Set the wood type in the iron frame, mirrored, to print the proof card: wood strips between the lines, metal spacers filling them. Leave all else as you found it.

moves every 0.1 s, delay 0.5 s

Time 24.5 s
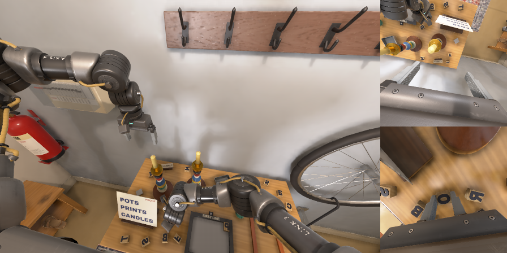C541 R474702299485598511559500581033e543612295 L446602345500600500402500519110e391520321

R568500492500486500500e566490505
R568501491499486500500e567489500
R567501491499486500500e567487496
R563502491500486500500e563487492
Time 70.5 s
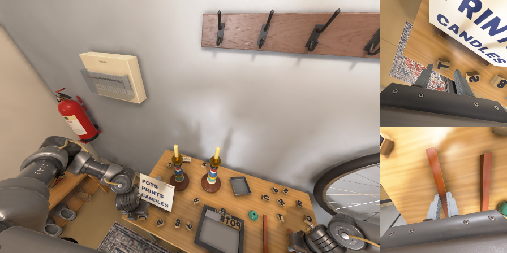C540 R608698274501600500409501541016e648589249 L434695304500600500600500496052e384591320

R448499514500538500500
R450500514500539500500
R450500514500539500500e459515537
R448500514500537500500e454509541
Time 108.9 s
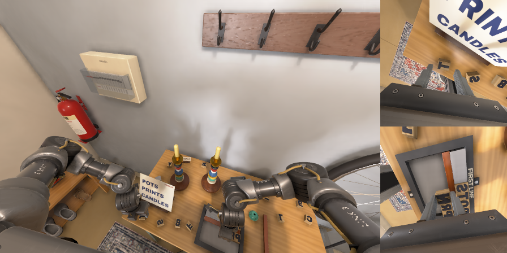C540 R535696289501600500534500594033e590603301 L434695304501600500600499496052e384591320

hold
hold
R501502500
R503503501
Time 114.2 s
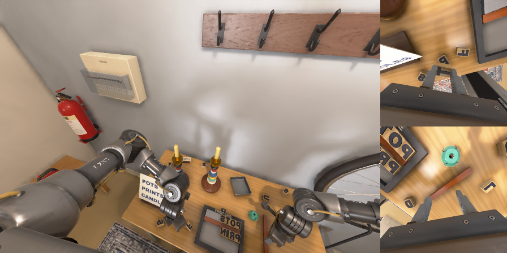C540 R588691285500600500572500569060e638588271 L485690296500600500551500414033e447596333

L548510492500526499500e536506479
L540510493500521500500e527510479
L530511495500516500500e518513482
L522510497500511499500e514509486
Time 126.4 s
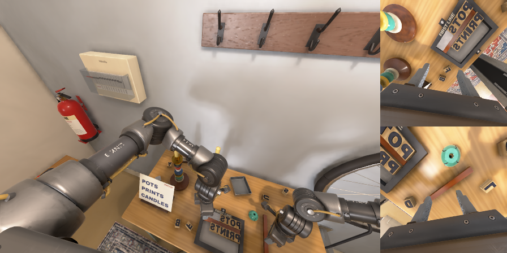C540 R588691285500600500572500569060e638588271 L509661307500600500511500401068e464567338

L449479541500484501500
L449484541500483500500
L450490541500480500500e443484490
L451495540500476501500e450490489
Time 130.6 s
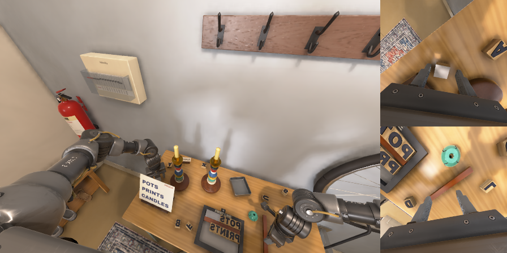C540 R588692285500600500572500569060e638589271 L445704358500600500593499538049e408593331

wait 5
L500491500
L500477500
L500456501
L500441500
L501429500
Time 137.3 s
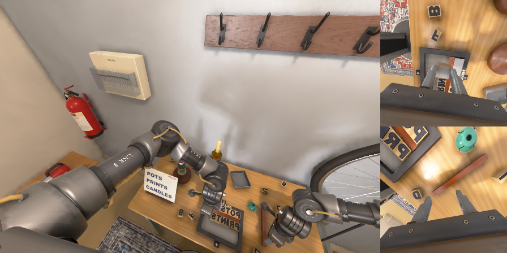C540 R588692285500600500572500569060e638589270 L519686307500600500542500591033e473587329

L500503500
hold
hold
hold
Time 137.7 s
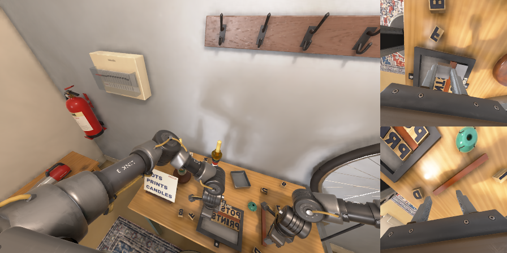C540 R588692285500600500572500569060e638589271 L519694308500600500537500593033e473592327

hold
hold
L500501499500499500500
L500501498
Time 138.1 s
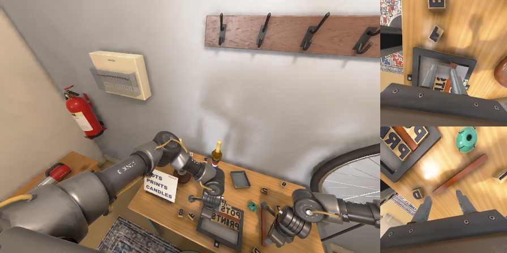C540 R588692285500600500572500569060e638589271 L519695308500600500537500593033e473592327

L500502498
L500503499
L500505500e497505499
L500506500e496507499
L500507500501499499500e496507499
L500507500e497505499
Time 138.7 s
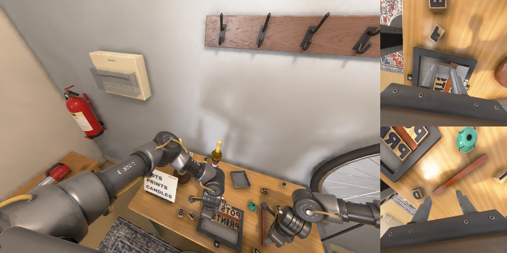C540 R588692285500600500572500569060e638589271 L519695307500600500536500593033e473592327

L500507500500500500500e498504499
L500507500
L500507500
L500507500
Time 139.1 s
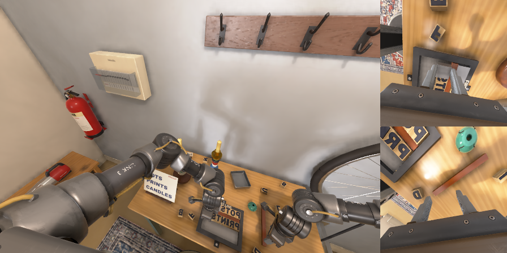C540 R588692285500600500572500569060e638589271 L519697307500600500536500593033e472595326

L501507501
L502506502
L502505503
L502503502
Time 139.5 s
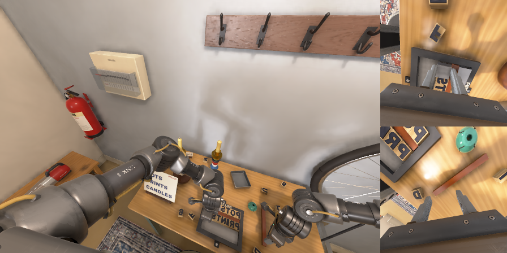C540 R588692285500600500572500569060e638589271 L519699307500600500536500593033e472597325

L502503501
L501503501
hold
hold
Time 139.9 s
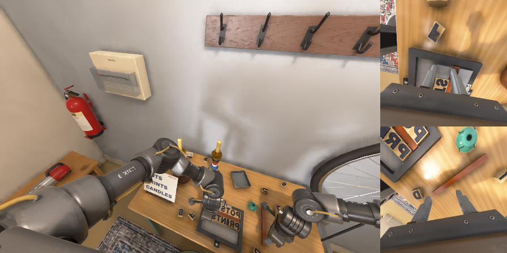C540 R588692285500600500572500569060e638589271 L520701308500600500536500593033e472598324

R500501501500501500475 L500502501500500500510
R501499502500506500500 L500502501500500500508
R501498504500513500500
R502502508500526500500
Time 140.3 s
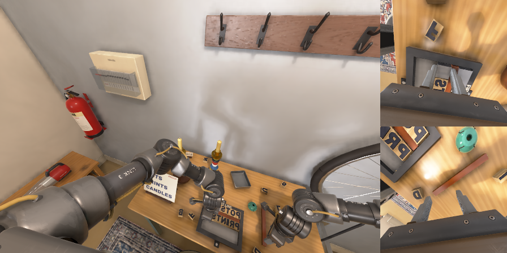C540 R588692285500600500572500569060e638589271 L520702308500600500536500593033e473599324

R503507511500538500500 L500500499
R504510513500545500500 L500493499
R504510514500546500500e498504500 L498483501
R503509512500543500500e498503501 L486471505500501500500
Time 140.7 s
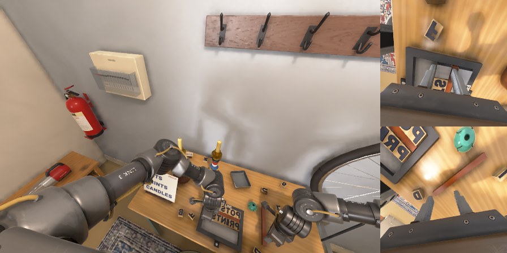C540 R588691286500600500578500563036e638589271 L520702308500600500536500593041e473599324

R502508511501537500500e498503500 L472463510500503500519
R501508508501528500500e499504499 L459461515500504500500
R501508506500520500500 L450464518500505500500
R501508504500512500500 L447466518500506500500
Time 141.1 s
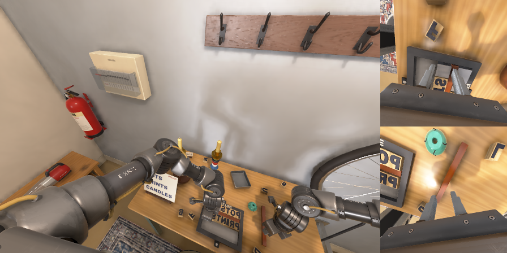C540 R590694290500600499599500512035e637591270 L520699308500600500536500593041e472597325

R500507502500507500500 L449468518500506500500e449465520
R500506501 L456472515499505500500e456467514
L464477512499503500500
L473483509500502500500
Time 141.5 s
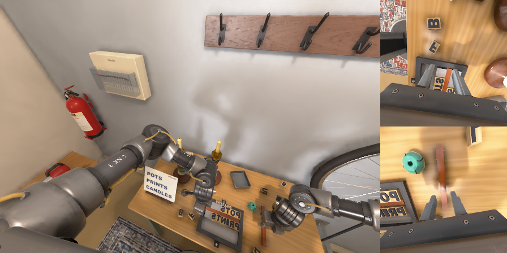C540 R591697294500600500595500470035e636593270 L506684313500600501540499592058e458586335

L480487507500502501500
L488492504
L493495503
L496498501500501500500
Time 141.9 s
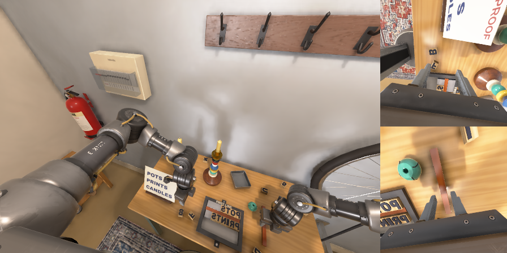C540 R591699295500600500593500464035e635595270 L488672319501600500546499589060e440574341

hold
L499501501
hold
hold
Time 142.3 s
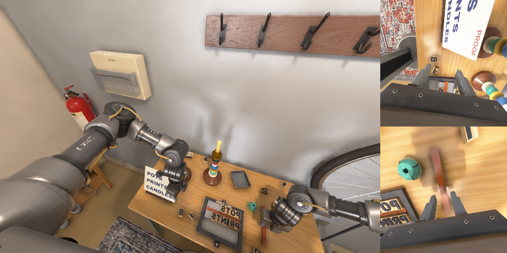C540 R591699295500600500593500464035e635595270 L482668321500600500548500588060e434570342

hold
R500507500500501500500
R501513501500502500500
R501516501
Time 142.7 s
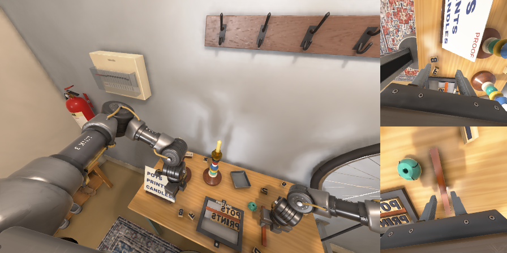C540 R591699295500600500593500464035e635595270 L482668322500600500549499587060e433570342

R501516501
R500513501
R499508500
R499504500
hold
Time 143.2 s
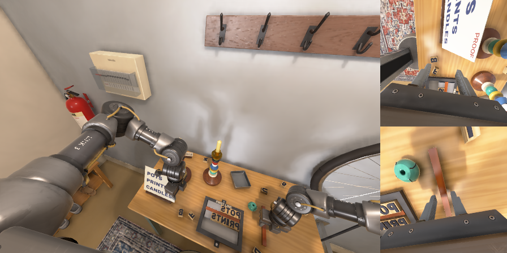C540 R591703295500600500593500463035e634597270 L482668322500600501549499587060e433570342

hold
R500501500500501500465
hold
hold
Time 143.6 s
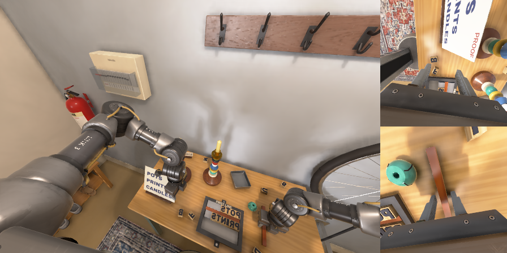C540 R591706295500600500593500463035e633599270 L482668322500600501549499587060e433570342

hold
hold
hold
hold
hold
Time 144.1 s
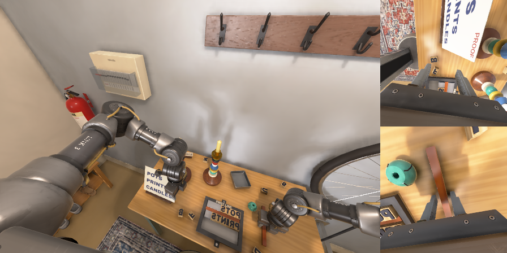C540 R591706295500600500593500462018e633599270 L482668322500600501549499587060e433570342

R500490500500499500500
R498478500500498500500
R490466500500490500500
R480462500500480500500e500478517
R468468501500469499500e490483527
R461481501500463499500e479492533
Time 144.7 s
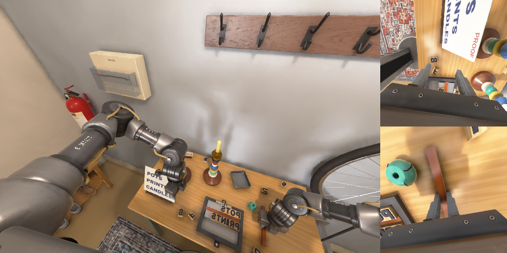C540 R591705295500600500593500462016e633598270 L482668322500600500549499587060e433570342

R455493502500459500500e470501535
R455499502499458500500
R454503502499458500500
R454505501500459500500
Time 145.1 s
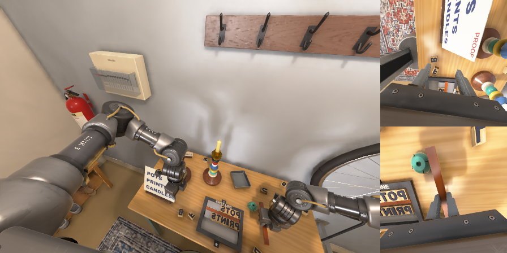C540 R584691295500600501599500486016e633592275 L482668322500600501549499587060e432570342

R453507499500460500500
R452507496500461500500e455507528
R456508494500466500500e457506523
R460509493500472500500e461507518
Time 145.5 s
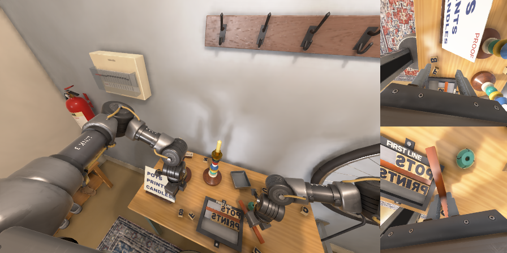C540 R566689296500600500591500542016e621594288 L482668322500600500549499587060e433570342

R469511492500479500500e468508511
R478512493500486500500
R486511495500491501500
R493510497
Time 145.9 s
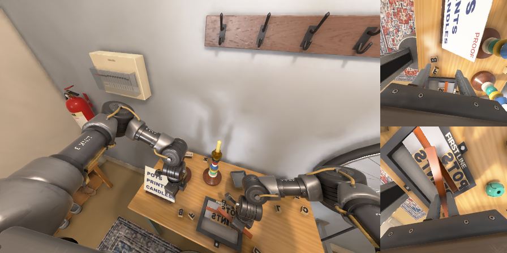C540 R548692295500600500557500582016e603598298 L482668322500600500549499587060e433570342

R498507499500498500500
R499504500
hold
R500502500
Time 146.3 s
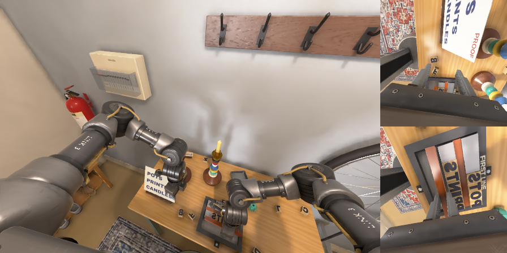C540 R538696292500600500537500593016e593602301 L482668322500600501549499587060e433570342

hold
hold
hold
hold
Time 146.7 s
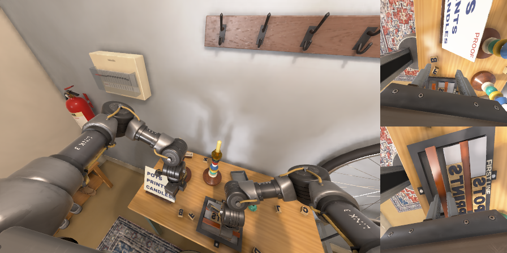C540 R537697292500600500535500594016e592603301 L482668322500600501549499587060e433570342

R500501501500501500500
R500502501
R500503501
R500505500
R500506500
R500507500
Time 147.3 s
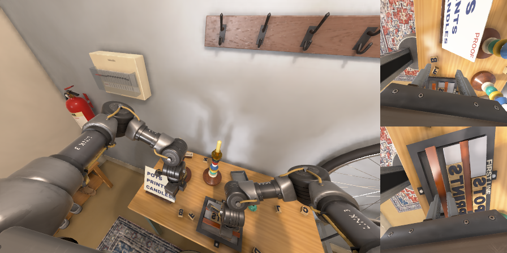C540 R537698292500600500536500593016e592603300 L482668322500600501549499587060e433570342

R500508500
R500508500
R500507500
R500507500
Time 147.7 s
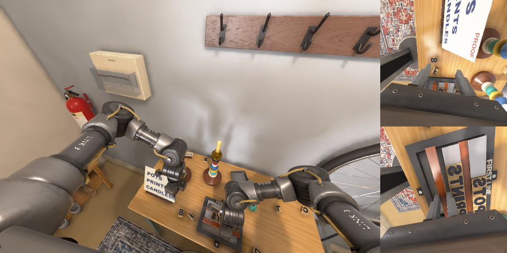C540 R537699292500600500536500593016e592604300 L482668322500600501549499587060e433570342

R500507500
R500507500
R500506500
R500506499
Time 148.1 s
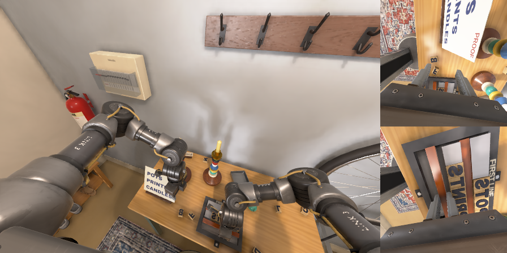C540 R537701292500600500536500593016e592605299 L482668322500600501549499587060e433570342

R499505500
R500504500
hold
hold
